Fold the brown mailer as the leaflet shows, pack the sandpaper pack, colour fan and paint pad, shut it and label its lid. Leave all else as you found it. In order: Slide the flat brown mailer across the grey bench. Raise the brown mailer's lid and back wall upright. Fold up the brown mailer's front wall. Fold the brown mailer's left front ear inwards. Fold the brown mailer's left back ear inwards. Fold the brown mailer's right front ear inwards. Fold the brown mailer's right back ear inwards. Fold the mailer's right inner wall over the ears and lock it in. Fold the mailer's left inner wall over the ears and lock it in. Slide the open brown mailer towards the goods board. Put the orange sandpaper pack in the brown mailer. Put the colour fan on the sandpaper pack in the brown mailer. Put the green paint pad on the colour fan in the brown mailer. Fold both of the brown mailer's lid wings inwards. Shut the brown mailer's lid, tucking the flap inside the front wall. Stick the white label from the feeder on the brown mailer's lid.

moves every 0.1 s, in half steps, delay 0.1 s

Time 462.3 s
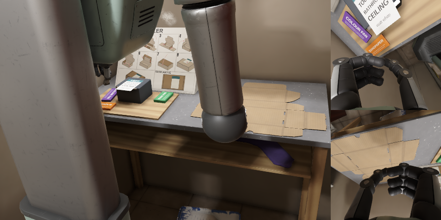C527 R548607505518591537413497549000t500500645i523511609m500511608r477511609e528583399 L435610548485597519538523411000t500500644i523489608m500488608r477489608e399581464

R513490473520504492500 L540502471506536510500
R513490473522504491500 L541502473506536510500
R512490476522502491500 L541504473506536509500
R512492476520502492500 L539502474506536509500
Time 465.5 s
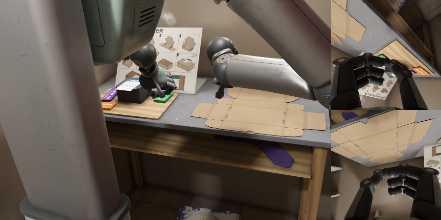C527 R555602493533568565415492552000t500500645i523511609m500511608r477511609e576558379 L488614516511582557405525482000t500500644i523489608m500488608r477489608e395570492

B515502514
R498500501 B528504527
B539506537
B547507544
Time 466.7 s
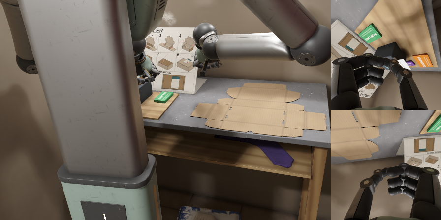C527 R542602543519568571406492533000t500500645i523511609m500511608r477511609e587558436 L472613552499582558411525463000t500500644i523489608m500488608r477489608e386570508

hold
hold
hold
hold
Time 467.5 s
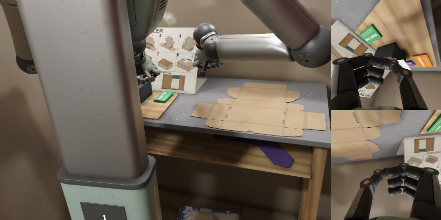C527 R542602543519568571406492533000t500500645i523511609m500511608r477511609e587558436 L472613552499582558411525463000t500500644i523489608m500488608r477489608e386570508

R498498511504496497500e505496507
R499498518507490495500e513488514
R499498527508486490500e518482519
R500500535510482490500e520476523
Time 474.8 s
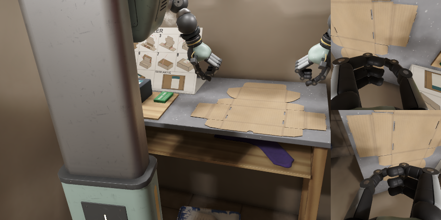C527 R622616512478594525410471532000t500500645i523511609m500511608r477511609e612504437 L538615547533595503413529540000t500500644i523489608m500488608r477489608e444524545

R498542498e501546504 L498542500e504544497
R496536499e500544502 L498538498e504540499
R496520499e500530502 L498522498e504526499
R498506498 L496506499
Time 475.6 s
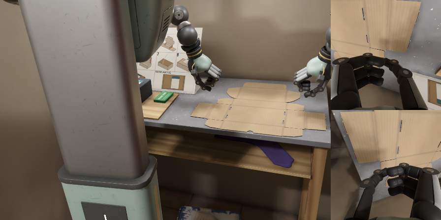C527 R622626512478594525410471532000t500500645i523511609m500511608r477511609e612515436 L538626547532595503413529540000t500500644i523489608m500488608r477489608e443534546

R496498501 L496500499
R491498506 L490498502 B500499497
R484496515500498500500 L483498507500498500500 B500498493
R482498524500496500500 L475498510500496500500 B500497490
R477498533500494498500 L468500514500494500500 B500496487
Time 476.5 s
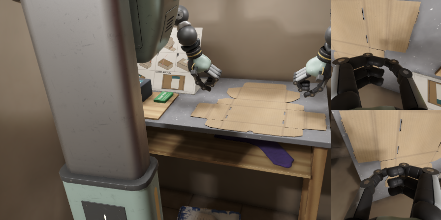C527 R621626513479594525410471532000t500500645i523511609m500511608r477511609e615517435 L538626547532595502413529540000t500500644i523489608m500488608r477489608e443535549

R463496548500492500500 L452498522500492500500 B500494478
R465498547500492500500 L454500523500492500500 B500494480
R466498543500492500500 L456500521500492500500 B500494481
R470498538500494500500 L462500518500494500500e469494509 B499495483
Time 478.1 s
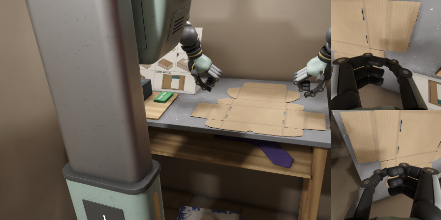C527 R622626512478594525410471532000t500500645i523511609m500511608r477511609e618520432 L538626547532595502413528541000t500500644i523489608m500488608r477489608e444534555

R526532520499502492500 L516524528506500504500
R532546523499502492500 L517536530506500504500
R529552521500502494500 L514540522505500502500
R515546512501502496500 L504538511
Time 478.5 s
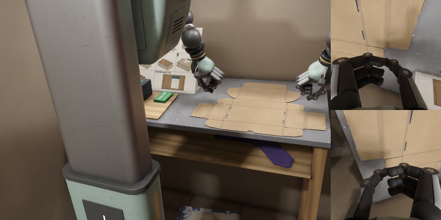C527 R627632516482595525409474533000t500500645i523511609m500511608r477511609e617524438 L541631552530595505413525542000t500500644i523489608m500488608r477489608e450536553

R503534503 L497530503
R497528497 L495526498
R495526498 L496524495500500500500
R497516499 L497514499
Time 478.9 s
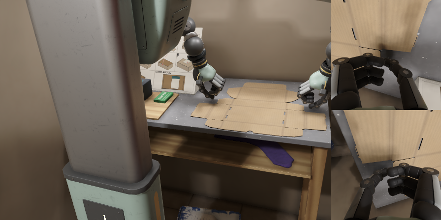C527 R629642518484595525409476534000t500500645i523511609m500511608r477511609e615529443 L542639553529595506413524542000t500500644i523489608m500488608r477489608e452540551

hold
Rt500497502
hold
Rt500496503 L497500499
Rt500495503 L497504499
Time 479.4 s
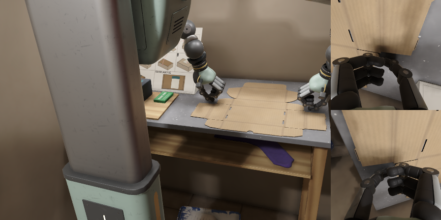C527 R629644517484595525409476534000t500503643i523511609m500511608r477511609e615530443 L542641553529595506412524542000t500500644i523489608m500488608r477489608e452541550

L497506499
Rt500494503 L498504501
Rt500494504 Lt500500501
Rt500493504
hold
Rt500493504 L499500498
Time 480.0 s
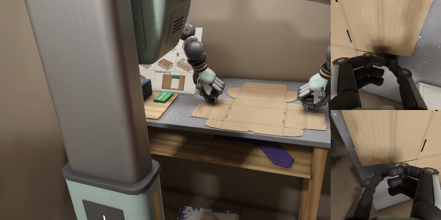C527 R629643517484595525409476534000t500502644i523511609m500511608r477511609e615530444 L542642553529595506412524542000t500499644i523489608m500488608r477489608e453541550

R495500498t500492504 L499500496t500502502
R492496494 L494498494
R471496485 L474498486
R451498475 L451498477
R435500468 L437500472t500503501e450498516
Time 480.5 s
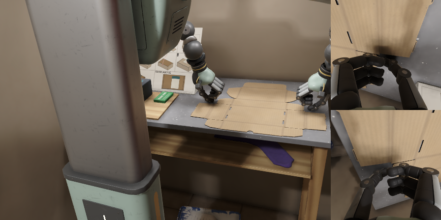C527 R627643517484595526409476534000t500499646i523511609m500511608r477511609e615529441 L540642552529595506412524542000t500499645i523489608m500488608r477489608e450541551

R432502469 L432500471t500503501
R432504469 L435500472
R430504470t500498501 L435502472
R432504469t500499501 L435502472
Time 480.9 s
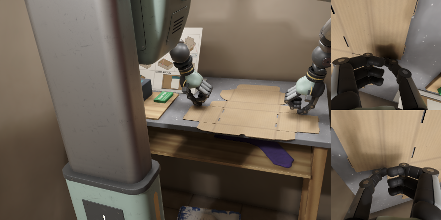C527 R614642511485595526409476534000t500497647i523511609m500511608r477511609e617528433 L526641546530595506412524542000t500500645i523489608m500488608r477489608e438541554

R434504470e502496487 L435502472t500503501
R437504472t500500501 L440500475
R444504475t500499500 L450500478
R467502484t500499500 L472502487
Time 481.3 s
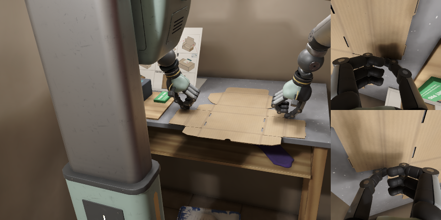C527 R601642505485595526409476534000t500498646i523511609m500511608r477511609e617527428 L513641541530595506413524542000t500500645i523489608m500488608r477489608e425541555

R485502493t500499500 L488502496
hold
Rt500500501 L497500499
R495498498t500500501 L497498499
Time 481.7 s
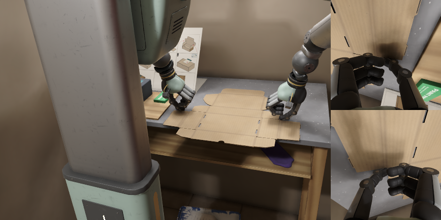C527 R597643504484595525409476534000t500499645i523511609m500511608r477511609e617527427 L510641539530595506413524542000t500500645i523489608m500488608r477489608e422541555

R495484498 L497484499
R499470503 L500472494e507480508
R518466526509496507500t500501499 L508476463t500499500
R535474545519492517500 L516488426499500498500
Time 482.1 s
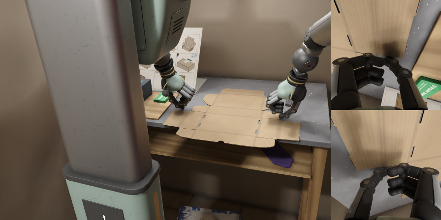C527 R597640504484596525409476534000t500499646i523511609m500511608r477511609e617526426 L510639539529595506412524542000t500502646i523489608m500488608r477489608e422540556

R545480554523492522500 L523496405501500496500
R545480560525492521500 L526496399
R545478560525492521500 L523498398501500496500
R544478563525490521500 L522498396501500496500e558532477
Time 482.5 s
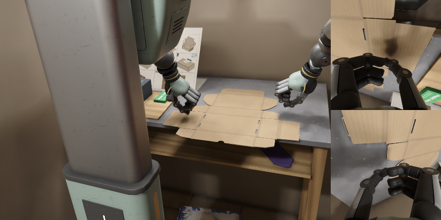C527 R606635516469587538412459524000t500500645i523511609m500511608r477511609e617526428 L514637520531595506413526542000t500501645i523489608m500488608r477489608e430544554

R537478563525490521500 L520496397501500496500e565530473
R531480568525492521500 L521496399501502496500e564534466
R514480576523494522500 L519502406501502496500e559536462
R494480583522494520500 L517510417501500496500e552534460
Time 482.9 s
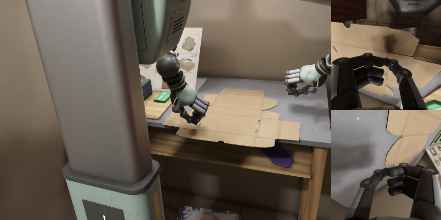C527 R615630530453573550419442509000t500500645i523511609m500511608r477511609e615531439 L520636498535594506414529542000t500500645i523489608m500488608r477489608e443552547

R482480585521496518500 L510522450
R478482580517498517500 L503532478
R482486562513498512500 L496536495
R484488544512498509500 L497532499
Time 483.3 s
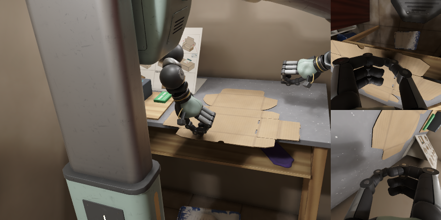C527 R613627549441557558429430497000t500500645i523511609m500511608r477511609e608539455 L523641486536593507414530542000t500500645i523489608m500488608r477489608e450558541

R492494520 L497520499
R495496504
hold
R497496497500500500500
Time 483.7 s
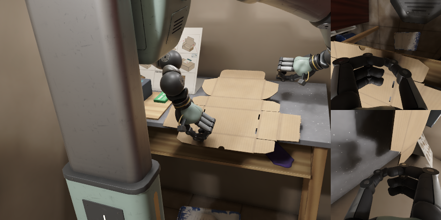C527 R611625555439551560432427492000t500500645i523511609m500511608r477511609e604542462 L522646486536593507414530542000t500500645i523489608m500488608r477489608e449559540

R497498499 Lt500501500
hold
hold
R478502516494494502500
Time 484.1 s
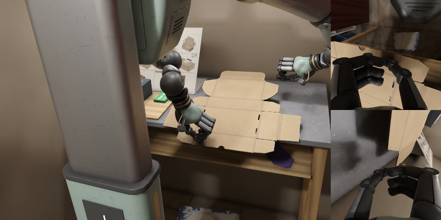C527 R611625555438551560432427492000t500500645i523511609m500511608r477511609e604542462 L522645486536593506415530542000t500499645i523489608m500488608r477489608e449559541

R458506532491488505500
R447500536492490503500
R448498527
R452496515500498500500 Lt500502501
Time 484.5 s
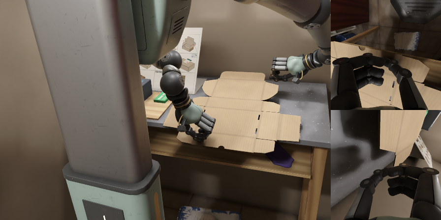C527 R604627560434552554434425492000t500500645i523511609m500511608r477511609e598543472 L522645486536593506415530542000t500499644i523489608m500488608r477489608e449559541

R457496511 L499496496
R474496505500500500500 L499478498
R487496500 L498458501t500501501
R495496498 L497450503t500499500e506484511
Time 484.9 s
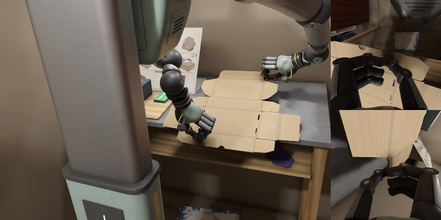C527 R596627564433552553434425491000t500500645i523511609m500511608r477511609e599542471 L523644486536593506415530542000t500501645i523489608m500488608r477489608e449559541

L494452513499500498500t500499500e498476518
R496494495498498501500 L481464541496502495500
L469478573493502492500
L462484590490502491500
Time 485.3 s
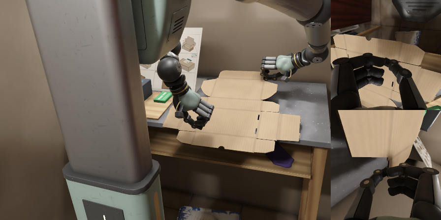C527 R596626563433552552435425492000t500500645i523511609m500511608r477511609e599542471 L521634490538592505415532542000t500500645i523489608m500488608r477489608e445554545

R495494498 L460486595489502487500
L461492593488504485500
R498494494 L463498592488504483500
L467506580488502483500
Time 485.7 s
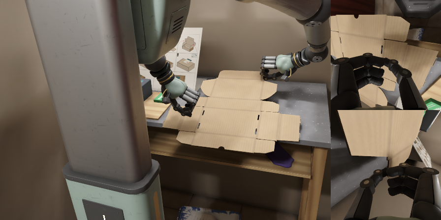C527 R596626563433553552435425492000t500500645i523511609m500511608r477511609e599542471 L513631511546589497419543541000t500500645i523489608m500488608r477489608e419545553

R497496497 L473516561491502486500
R497496497 L484526533
R497496497500498500500 L493534511
L498536501e507514495
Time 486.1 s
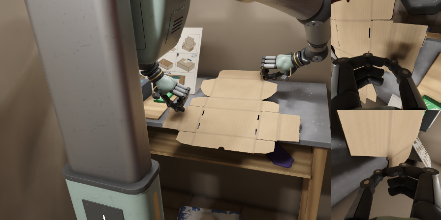C527 R596625563433553552435425492000t500500645i523511609m500511608r477511609e600541470 L508635524553584491424552539000t500500645i523489608m500488608r477489608e403543552

R497496497 L498538501e509514497
L496538501e509516495
R499494496 L496534499
L496528499500500500500t500506502
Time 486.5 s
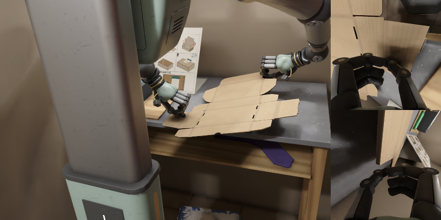C527 R595625563432553551435425491000t500500645i523511609m500511608r477511609e600541471 L509642525554584491425553539000t500495643i523489608m500488608r477489608e404546550

R497500499498500501500 Lt500507503
L501522496
Lt500512507
Lt500514508
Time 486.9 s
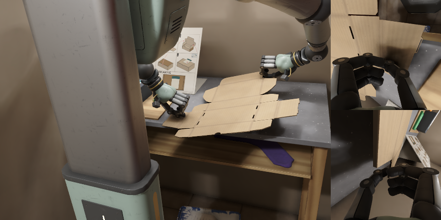C527 R595625562432553551435424492000t500500645i523511609m500511608r477511609e599541471 L508643525554584491425552539000t500489639i523489608m500488608r477489608e404546550

Rt500501499 Lt500516509
R504496499 Lt500517509
R506498498 Lt500518509
Lt500519509
Lt500519508
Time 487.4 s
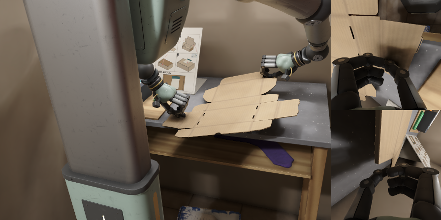C527 R596625562432553551435424492000t500500645i523511609m500511608r477511609e599541472 L508643525554584491425552540000t500490641i523489608m500488608r477489608e404546550

R499498498t500501500 Lt500521508
Lt500522508
R496488499499500498500 Lt500523508
R489468500494498496500 Lt500524509
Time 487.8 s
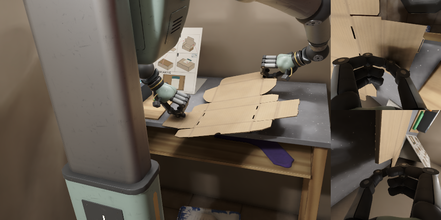C527 R596625562432553551435425492000t500500645i523511609m500511608r477511609e599541471 L508642525554584491425552540000t500493641i523489608m500488608r477489608e404546550

R482450498489496493500 Lt500527509
R477440495487496492500 Lt500528509
R474434492485494493500 Lt500529509
R473436489486490497500t500502499 Lt500529509
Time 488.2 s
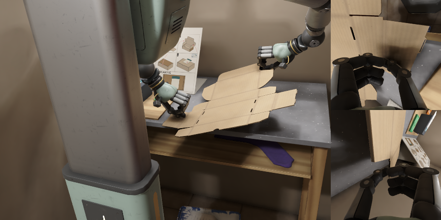C527 R592614561434560545431428496000t500500645i523511609m500511608r477511609e606533467 L509642524554584491425553540000t500496643i523489608m500488608r477489608e405546550

R473440484485488501500 Lt500529509
R474444480486486503500 Lt500529509
R476448475487486505500 Lt500530509
R480454467489488506500
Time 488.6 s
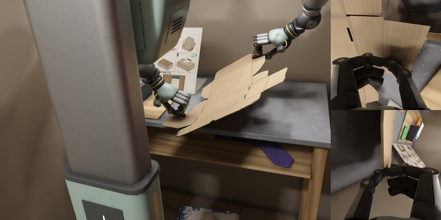C527 R586601557430564533432427497000t500500645i523511609m500511608r477511609e608522466 L509642524554584491425553540000t500497643i523489608m500488608r477489608e405546550

R483462466493490505500t500499500 Lt500531509
R488470466495492504500
R491478476495496504500
R494490489
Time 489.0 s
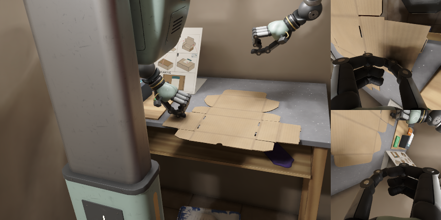C527 R583593550427563525434425496000t500500645i523511609m500511608r477511609e611517463 L509641524554584491425553540000t500498643i523489608m500488608r477489608e405546550

hold
Lt500530509
hold
hold
hold
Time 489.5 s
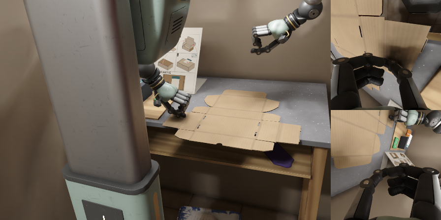C527 R582593549426563524435424497000t500500645i523511609m500511608r477511609e611516463 L509641524554584491425553540000t500498643i523489608m500488608r477489608e405546550

R497500503 Lt500529509
hold
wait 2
R521516499506506500500 L490522501
R547534496511512500500 L492514501
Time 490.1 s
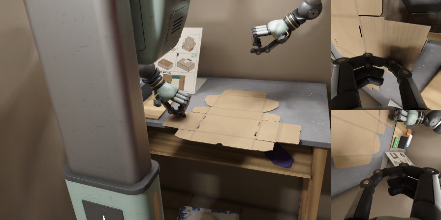C527 R582593549426563524435424497000t500500645i523511609m500511608r477511609e611516463 L509641524554584491425553540000t500498643i523489608m500488608r477489608e405546550

R569546492515516501500 L493512505
R576552492519520500500 L493510509t500526508
R577564496521522499500 L494512513
R569568503520520497500 L495514517
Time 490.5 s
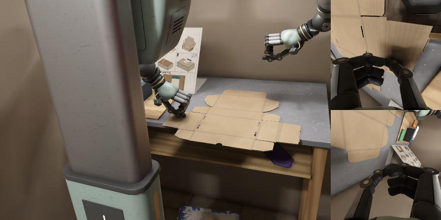C527 R596602548430559539435424496000t500500645i523511609m500511608r477511609e613523456 L510641524554584490425553539000t500501644i523489608m500488608r477489608e405546551

R553576513518518498500 L497514520
R540582522518516498500 L499514520
R529570521514514497500 L499514520t500522507
R518550515509510497500 L500514517
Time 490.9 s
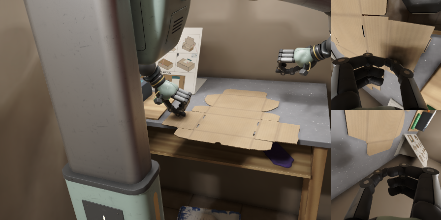C527 R609619551436553556433426494000t500500645i523511609m500511608r477511609e609536458 L510640527554583490425553539000t500503645i523489608m500488608r477489608e405545551

R509526507506506498500 L498516513t500521507
Lt500520507
hold
Lt500519507
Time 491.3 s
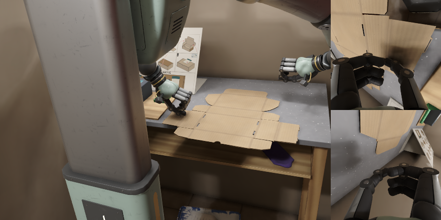C527 R612625553440551561432427494000t500500645i523511609m500511608r477511609e605542461 L510640528554584490425553539000t500503645i523489608m500488608r477489608e405545551

L496512506t500518507
L496492506
L498474501t500517507
L510478462504500505500t500511505e524494508
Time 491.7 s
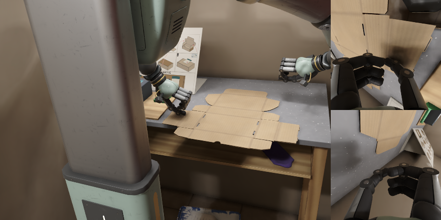C527 R613626553440551561432427495000t500500645i523511609m500511608r477511609e605542461 L510639529554584490425553539001t500507647i523489608m500488608r477489608e405544551

L519488423510500509500e556510508
L528492401513500512500t500492498
L530494394511502513500t500489496
L532494393511502513500t500485494
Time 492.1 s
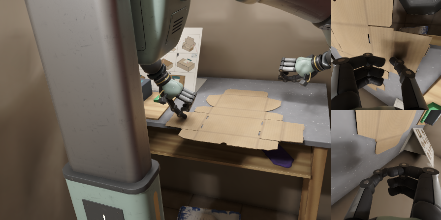C527 R612625553440551561432427494000t500500645i523511609m500511608r477511609e605542460 L514636516549587495422546542011t500517652i523489608m500488608r477489608e415546553

L529496396512500515500t500488495e623534475
L528500405511500513500t500491496e623532464
L524506413510502511500e611534454
R495498498 L514520444e567528461
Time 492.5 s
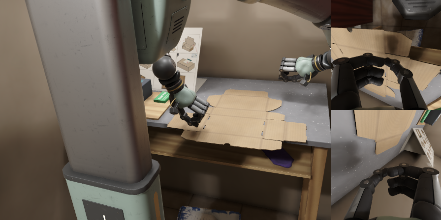C527 R613625553440551561432427494000t500500645i523511609m500511608r477511609e605542460 L520636494540592502418535546000t500503646i523489608m500488608r477489608e439554547

L503532478503500503500
L496536495
L496532499
L497522499
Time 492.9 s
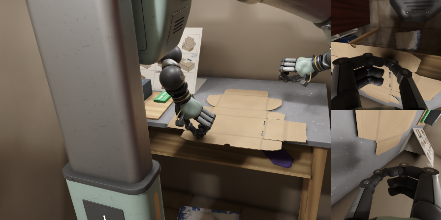C527 R613626553440551561432427494000t500500645i523511609m500511608r477511609e605542460 L523642486537593505417530547000t500500645i523489608m500488608r477489608e447559541

hold
Lt500501501
hold
R494502500
